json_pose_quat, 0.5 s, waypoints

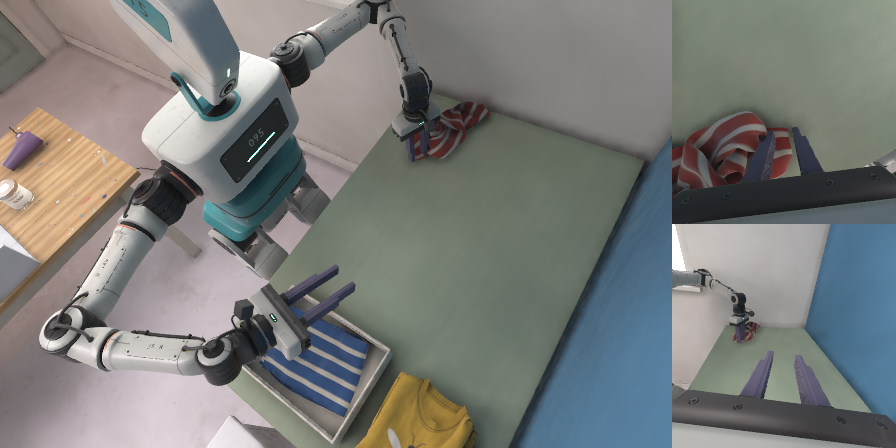R 493 -166 294, 24 92 -31, 97 -25 0, 39. L 352 355 22, 1 0 -100, -43 -90 0, 32. Base. Camera 770 -321 1004, -43 30 -85, 80 57 -20
{"right": {"position": [0.493, -0.166, 0.294], "rotation": [0.361, -0.639, -0.495, -0.465], "gripper": 0.039}, "left": {"position": [0.352, 0.355, 0.022], "rotation": [0.001, 0.975, -0.222, 0.003], "gripper": 0.032}, "base": [0.000, 0.000, 0.000]}

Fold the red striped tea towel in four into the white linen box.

{"left": {"position": [0.358, 0.371, 0.021], "rotation": [0.001, 0.972, -0.235, 0.003]}}
